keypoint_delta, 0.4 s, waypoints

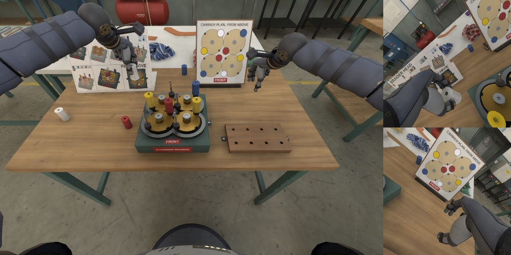R 260 403 554, 0 100 0, -4 0 100, 51, tips 15 14 125, 24 79 126, 6 79 125, -10 40 66, -22 39 59. L -235 342 569, 0 100 0, 4 0 -100, 25, tips 16 -24 124, 24 -65 126, 6 -64 125, -10 -42 56, -22 -42 51. Base. Head 0 52. Camera 571, 0 78 62, 100 0 0

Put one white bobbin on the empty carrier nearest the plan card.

R500500500t500500500i500500500m500500500r500500500l500500500 L593492501500500513501500484t503476493i497514496m500509496r500500500l500500500 B500500500
